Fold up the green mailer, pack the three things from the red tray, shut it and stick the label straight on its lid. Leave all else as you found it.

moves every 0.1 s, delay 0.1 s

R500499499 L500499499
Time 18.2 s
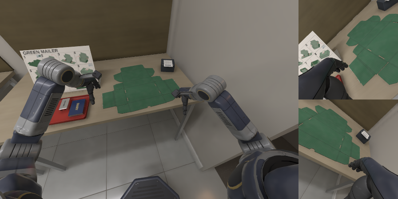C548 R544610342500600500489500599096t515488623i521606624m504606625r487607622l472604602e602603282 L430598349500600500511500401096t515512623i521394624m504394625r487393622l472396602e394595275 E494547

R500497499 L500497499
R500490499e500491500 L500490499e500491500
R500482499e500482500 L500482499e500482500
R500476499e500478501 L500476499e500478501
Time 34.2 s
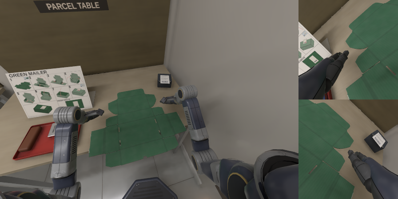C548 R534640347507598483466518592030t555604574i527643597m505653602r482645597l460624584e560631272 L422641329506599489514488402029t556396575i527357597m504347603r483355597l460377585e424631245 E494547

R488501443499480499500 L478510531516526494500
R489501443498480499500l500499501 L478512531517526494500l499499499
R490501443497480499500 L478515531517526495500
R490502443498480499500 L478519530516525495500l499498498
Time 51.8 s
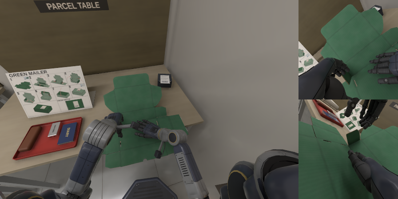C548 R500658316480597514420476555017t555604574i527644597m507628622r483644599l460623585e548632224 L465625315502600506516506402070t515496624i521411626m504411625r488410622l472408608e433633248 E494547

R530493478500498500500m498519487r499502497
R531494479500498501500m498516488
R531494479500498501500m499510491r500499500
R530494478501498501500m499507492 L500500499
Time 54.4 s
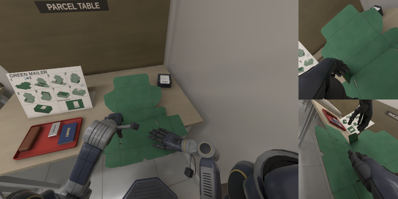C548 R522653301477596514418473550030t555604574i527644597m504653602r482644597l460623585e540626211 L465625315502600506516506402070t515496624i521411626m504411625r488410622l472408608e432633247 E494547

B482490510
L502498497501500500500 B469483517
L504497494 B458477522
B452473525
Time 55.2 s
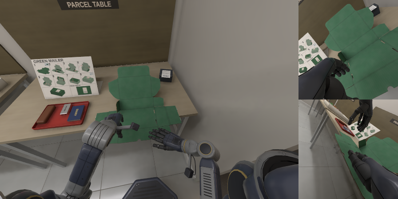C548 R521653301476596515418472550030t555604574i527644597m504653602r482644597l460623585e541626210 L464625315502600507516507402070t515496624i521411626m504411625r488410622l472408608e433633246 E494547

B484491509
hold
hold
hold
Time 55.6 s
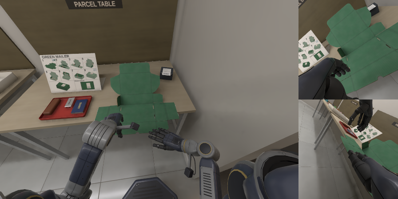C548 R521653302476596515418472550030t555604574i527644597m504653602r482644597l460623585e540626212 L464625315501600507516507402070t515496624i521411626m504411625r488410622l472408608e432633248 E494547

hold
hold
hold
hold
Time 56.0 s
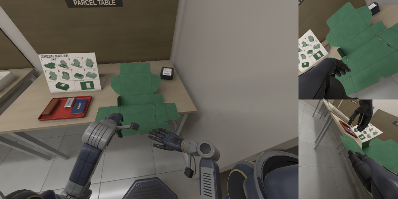C548 R521653301477596514418473550030t555604574i527644597m504653602r482644597l460623585e540626211 L465625315502600507516507402070t515496624i521411626m504411625r488410622l472408608e433633247 E494547

hold
hold
hold
R481515495502505503500 L501500513500514502500t500502500i500497500m500497500r500498500l500498499
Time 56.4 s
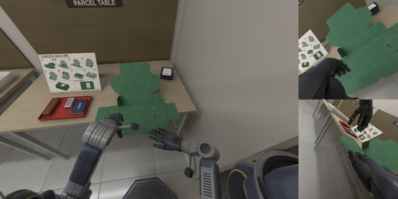C548 R522653301477596514418473550030t555604574i527644597m504653602r482644597l460623585e541626211 L465625315502600507516506402070t515496624i521411626m504411625r488410622l472408608e433633247 E494547

R463531491504509506500e502477463 L501501528501529503500
R466538491504508505500e505480471 L500502533501534503500t500502500m500498500
R478541494503506503500 L500502533501534503500
R485542497502504502500 L501502534501534503500
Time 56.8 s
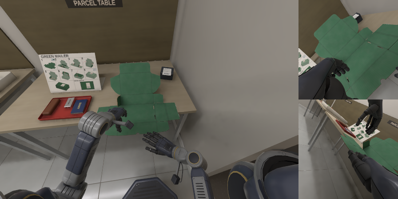C548 R509667299472594521426465557030t555604574i526644597m504653602r482645597l460623585e541619200 L465626327500600507475506403074t515498624i521408626m504408625r488408622l473409609e424629255 E494547

R489540499501502502500 L502502534501534503500
R491531506501502501500 L502502533501534503500
R490520513 L501502533501534503500
R490509521 L501501533502534503500
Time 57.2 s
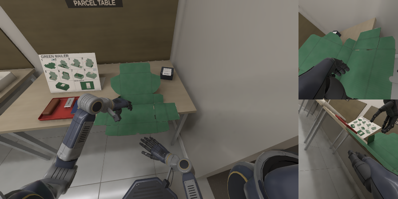C548 R504682301471593523429463559030t555604574i526644597m504653602r482645597l460623585e542622204 L465627341498600507431504428075t515498624i521408626m504408625r488408622l473409609e414619268 E494547

R492501525 L501502533502533502500
R496498516 L502505530501530502500
L503509525501525502500
L504515519501518502500
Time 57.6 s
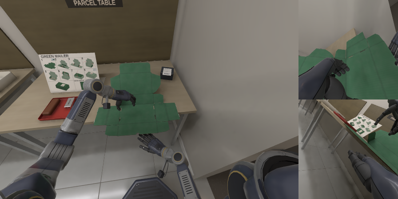C548 R501684308472593523428463559030t555604574i526644597m504653602r482645597l460623585e544626209 L466629355499600509405502468075t515498624i521408626m504408625r488408622l473409609e414607282 E494547

L504522514501512501500
R500499499 L504528509501507501500
L505532505e506505500
L505534503e505506498
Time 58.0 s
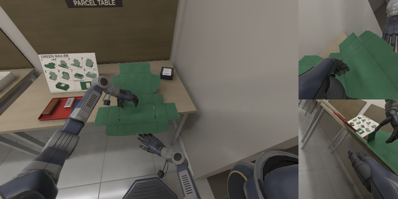C548 R501683308471593524429463559030t555604574i526644597m504653602r482645597l460623585e544626209 L468640362499600509401500484075t515498624i521408626m504408625r488408622l473409609e418607286 E494547

L505531503
L504519501
hold
hold
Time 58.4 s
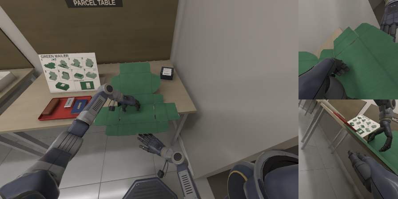C548 R501683308471593524429463559030t555604574i526644597m504653602r482645597l460623585e544626209 L469651363498600510401500484075t515498624i521408626m504408625r488408622l473409609e420608285 E494547

L500499499
hold
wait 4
R500498500 L500504499
R500496500 L500510500
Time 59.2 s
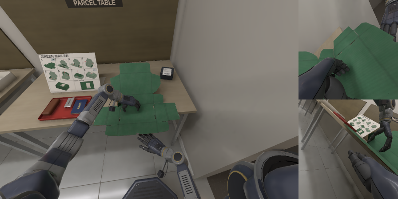C548 R501683308471593524429463559030t555604574i526644597m504653602r482645597l460623585e544626209 L469651363498599510401500484075t515498624i521408626m504408625r488408622l473409609e420609285 E494547

R499489500500501500500 L501512500
R497482499e494497495 L501511499
R496478498499502499500 L500512499
R494477498498502498500
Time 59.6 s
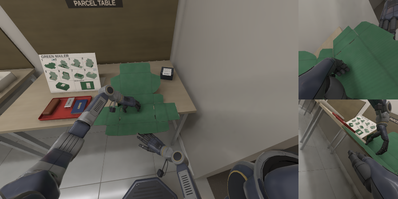C548 R500677309472593524429463560030t555604574i526644597m504653602r482644597l460623585e542624209 L470653364500599511401501484075t514499624i521410626m504408625r488408622l473409609e421609286 E494547

R492476499498501498500
R492476500498502498500 L499512499
R491475502498502497500 Li500497499
R490474504498502497500r500502498l500501499
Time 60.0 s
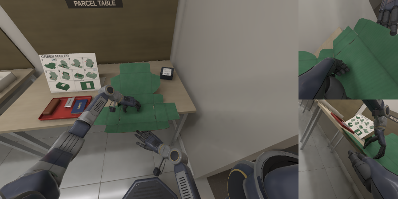C548 R497668308476595521430468564030t555604574i526644597m504653602r482643599l460622586e539623207 L470653364500599510401501484075t515499624i521410626m504408625r488408622l473409609e421609286 E494547

R490475507499502497500e505507510
R490477509499502497500r501503498l500502497e507510515 Li500496500
R489478512498502497500l500503497e503511521 Lt501498500
R489479515498502497500l500504496 Lt501498501
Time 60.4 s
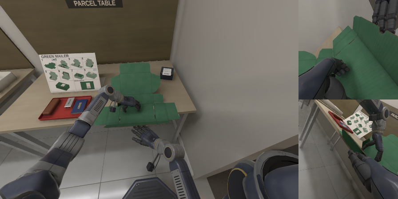C548 R493658310481597518431474568030t555604574i526644597m504653602r483643600l461621587e540627214 L470653364499599510401501484075t515499624i521410625m504408625r488408622l473409609e420609286 E494547

R491482519498502497500l499504496
R493485522497502497500r498504495l499501498 Li501496501
R495489524497503497500
R496495525497503497500l500500499
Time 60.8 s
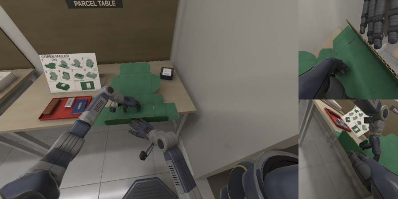C548 R489651318487598514432481571030t555604574i526644597m504653602r485641602l460623586e548635233 L470653364499599511401501484074t515498625i521409626m504408625r488408622l473409609e421609286 E494547

R497501526496503496500r496505494l500499500 Lt501500500i500497500m500501500
R498505526495503496500r495504494l500499501 Lt501492500i500503500m500503500
R499505523493503494500r495505494l499502497 Lt501484500i500508500m500505500
R499503519491503493500r494506492e514484560 Lt501477499i500511500m500506500
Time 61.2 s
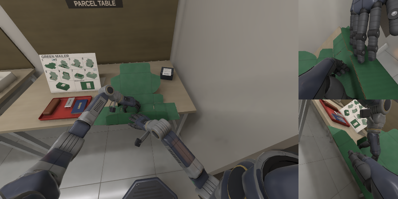C548 R488651327494600508434490575030t555604574i526644597m504653602r485643600l461619590e564633263 L469653364499599511401501484073t515498625i521409626m504410625r488408622l473409609e420609286 E494547

R499501512494502496500r494505493e506488537 Lt501482500i500509500m500502500
Rm500499502l500503496 Lt502490500i501505500m500499500
Rr497502496 Lt502497500i501503500m500497500
Rm497500501r502497504 Lt502500500i501501500m500497500
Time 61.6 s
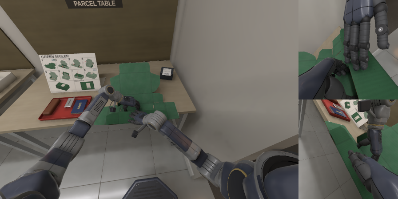C548 R487651331498600503435497576029t555604574i526644597m507652603r479649591l461620588e566631271 L469653365499599511401500484063t513490625i520411625m504413625r488408622l473409609e420609286 E494547

R500504502m496501499r503496506 Lt502503500i501500500
R501503499499500499500m495502498r503497505 Lt502504500i501499500m500498500
R502503493501499501500r502499502 Lt502505500
R504503486503499503500m495502498r501498502 Li501498500
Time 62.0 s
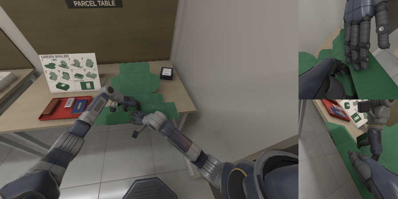C548 R487651330497600505435495576030t555604574i526644597m506653603r482646596l461621588e565632267 L470653364499599511401501484064t513490624i520412625m504410625r488408622l473409608e420609286 E494547

R504501482504498505500 Lt501506500
R502499481505497505500m500499500r501497503 Li501497500m500499500
R502500482504497504500m502499501r501497503e448501427
R503504481503497504500r501498503e448490433
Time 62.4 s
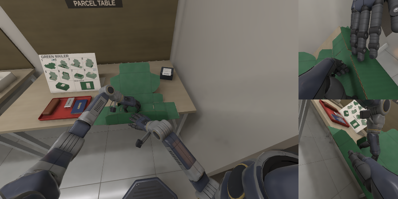C548 R488650323489599512434483573030t555604574i526644597m502653602r482645597l461621588e550635237 L470653364499599511401501484065t514491624i520412625m504409625r488408622l473409608e420609286 E494547

R504509480503497503500e466485445
R508509480503498502500r500499502e482485457 Lt501507500
R517504482502498501500r500499501e490486466
R524496486502498501500r499501499
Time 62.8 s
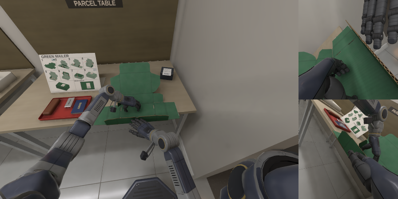C548 R491653314484597517432477569030t555604574i526644597m504653602r483643599l461621588e540628217 L470653364499599511401501484065t514490624i520412625m504409625r488408622l473409608e421609286 E494547

R530486491501499501500
R533479495r499501498
R534477497
R531479497
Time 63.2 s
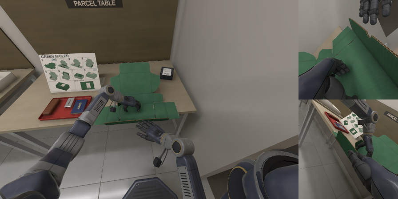C548 R505646310482597518431474568030t555604574i526644597m504653602r482644598l461621588e538626213 L470653364499599511401501484065t514490624i520412625m504409625r488408622l473409608e421609286 E494547

R518488498
R505496500l500499501
Rl499502497
hold
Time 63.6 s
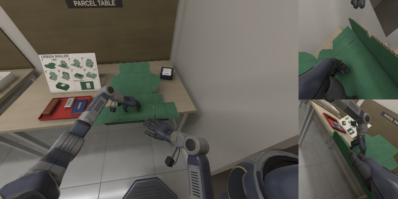C548 R512641310482597518431475568030t555604574i526644597m504653602r482644597l461620589e538627215 L470653364499599511401501484065t514490624i520412625m504409625r488408622l473409608e420609286 E494547

hold
hold
R499501501
R499501502
hold
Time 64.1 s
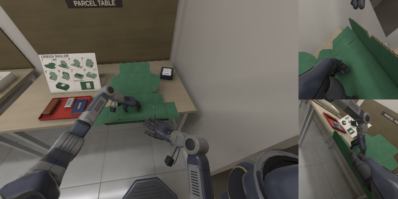C548 R511641310482597518431475568030t555604574i526644597m504653602r482644597l460621588e538627215 L470653364499599511401501484065t514490624i520412625m504409625r488408622l473409608e421609286 E494547

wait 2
Rt506498501i500499501
Rt525476511i498496504m500497502r501499501
Rt528444527i496491507m500491505r502496503l502503496
Rt504413538i495489508m500486505r504492505l505504496
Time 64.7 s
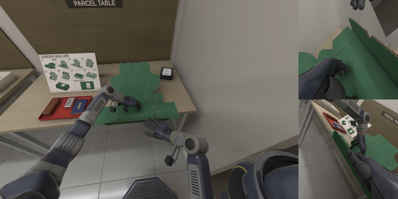C548 R511641310482597518431475568041t572590581i525641600m504651604r483644598l460621588e538628215 L470653364499599511401501484065t514490624i520412625m504409625r488408622l473409608e421609286 E494547

Rt460401529i497491505m500482503r504492504l507504496
Rt434415506r503492503l506503496
R500500500t449450492r501495502
Rt474477488
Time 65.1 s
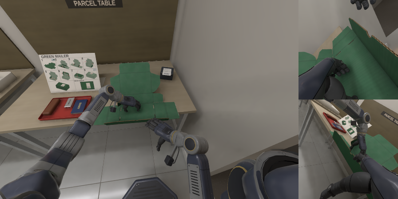C548 R511641310482597518431475568096t531477615i521630607m504631609r487633604l468625584e538628215 L470653364499599511401501484065t514490624i520412625m504409625r488408622l473409608e421609286 E494547

Rt492493494i500499501m500498501r500498502l501500500
R510497510498501501500t497507506i500491508m500490508r500490508l503493508
R525491526494502503500t498512509i500488510m500487510r500487510l503491511
R535487536491502504500t499512507i500488509m500487509r500486510
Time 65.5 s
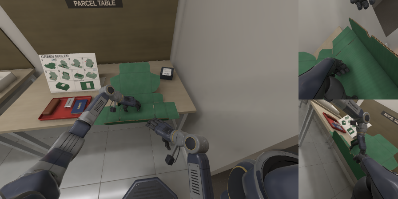C548 R515640313481597516432476569096t516469613i521625612m504625613r487625610l471621588e542632225 L470653365499599511401501484065t513490624i520412625m504409625r488408622l473409608e421609286 E494547

R538487539490503503500t499508504i500495504m500495504r500494504l501495505
R536487539490503503500i500495503m500496503r500496503l500495504
R532487541491503504500i500496502m500497502r500497502l500496503
R527489545491503504500t500502501i500488506m500489505r500489505l500490507
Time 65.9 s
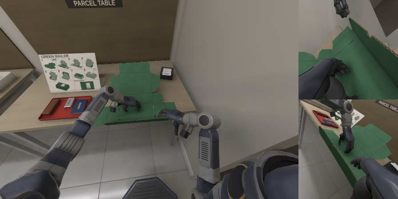C548 R530635330476597502436483575096t515479618i521615619m504615620r487615617l472612597e559635254 L470653364499599511401501484065t514491624i520412625m504409625r488408622l473409608e420609286 E494547

R522491549490503504500t500505503i500490506m500488505r500487504l500490507
R516492554490504504500t500508504i500491505m500489503r500489503l500491506e532478553
R510493557490504504500t500508504i500490502m500490501r500489501l500492504
R507497559491504503500t500511503i500490501m500488500r500487500l500491504
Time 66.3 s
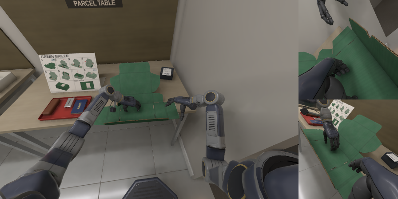C548 R539631352470595487441492580096t515486622i521604625m504602625r487601622l472601604e573626278 L470653364499599511401501484065t514491624i520412625m504409625r488408622l473409608e420609286 E494547

R504500559492503503500t500511502i500491500m500489500r500495500l500492503
R503507555494503502500i500494499m500495500r500495500l500498501
R503515549497502501500t500506500i500504499l501498501
R500520541t500513501i500498500m500496500
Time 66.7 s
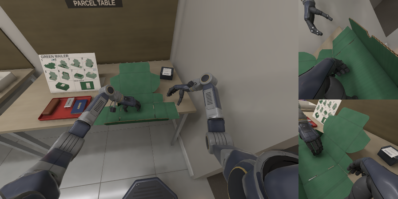C548 R541632376465591477445500583078t515498625i521591626m504591625r487591622l472594607e575611297 L470653364499599511401501484065t514491624i520412625m504409625r488408622l473409608e420609285 E494547

R496523533t500503500m500499500
R492524524t500502500i500497500
R489524516t500501500m500499500
R487523511t501519499i500492500m500494499
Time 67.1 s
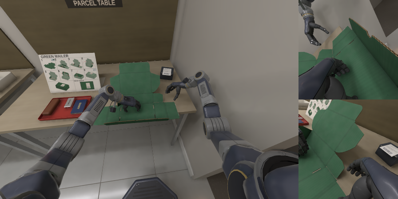C548 R539641389464590477445500583071t515504625i521590626m504589625r487590622l473592608e570604305 L470653364499599511401501484065t514491624i520412625m504409625r488408622l473409608e420609285 E494547

R486521509t500500499i500499500m500501500
R489516506t500509499i500494500m500499500
Rt500490500i500503500m500503501
Ri500503499m500502500
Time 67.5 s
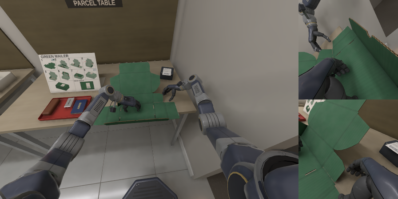C548 R535649393465591477445500583058t515513624i521585626m504587625r487590622l473592608e567602307 L470653364499599511401501484065t514491624i520412625m504409625r488408622l473409608e420609285 E494547

Rt500492500
hold
hold
hold
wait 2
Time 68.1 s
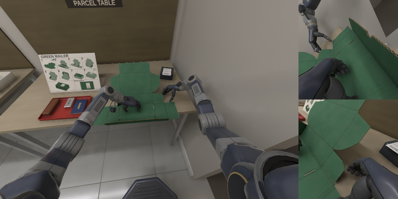C548 R535649393465591477445499583070t515504625i521589625m504590625r487590622l473592608e567602307 L470653364499599511401501484065t514491624i520412625m504409625r488408622l473409608e420609285 E494547

R487501496499500501500
R478500491497500502500
R485493486495499503500
R495485482494496503500
